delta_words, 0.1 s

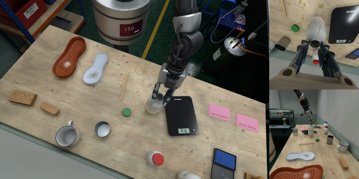R 162 552 203, -10 94 -34, 96 0 -27, 36. Camera 1650, 9 92 39, 100 -9 0

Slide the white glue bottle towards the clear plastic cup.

R left 11 up 1 away 56 tipaway 1 cw 7 close 10
